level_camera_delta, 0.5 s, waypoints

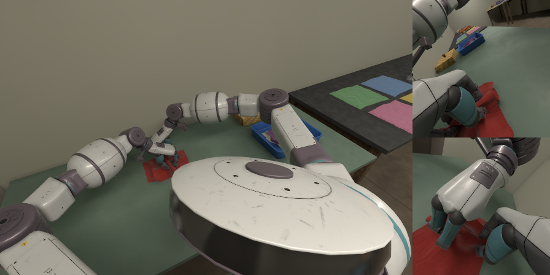R -265 738 741, 1 100 1, -91 1 -42, 0, tips 22 49 152, 29 68 154, 6 69 153. L -224 737 652, 0 100 0, -90 0 -43, 1, tips 23 -50 150, 30 -71 154, 6 -72 154. Base. Camera 773, -4 65 76, 100 5 0

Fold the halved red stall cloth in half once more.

R499433501499500501500t502519493i500485494m500495498 L499434501499500500499t501486495i499512495m501506497 B500500500
